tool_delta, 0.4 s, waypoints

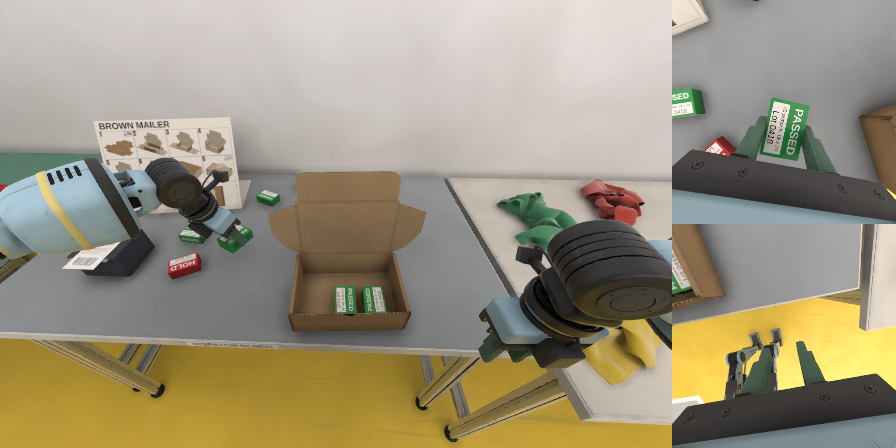R 254 386 136, 0 100 0, 100 0 0, 35. L -258 419 420, 14 94 30, 86 3 -50, 48. Base. Head 0 42. Camera 518, 0 67 74, 100 0 0

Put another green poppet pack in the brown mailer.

R500500500 L464642454514498471488 B500500500
